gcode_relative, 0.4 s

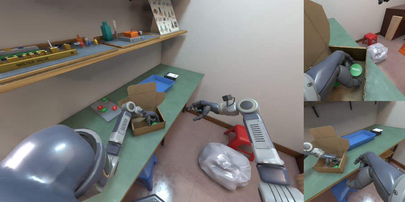R 566 55 190, -45 55 -70, 78 63 0, 41, tips 15 8 124, 15 85 126, 7 43 75, -10 40 66, -21 39 60. L 495 259 25, -10 -48 -87, -98 20 0, 35, tips 15 -13 124, 15 -81 125, 6 -43 74, -10 -41 64, -22 -40 58. Base. Head 31 40. Camera 106 45 627, 65 40 -65, 52 -85 0

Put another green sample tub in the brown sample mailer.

T1 G91 G1 X0.0 Y0.0 Z0.0 A0.0 B0.0 C0.0 S41.2
T2 G91 G1 X0.2 Y0.1 Z38.3 A0.0 B0.0 C0.0 S35.1
T2 M100 (ring) 0.1 1.5 1.2
T2 M100 (little) 0.7 1.0 0.9
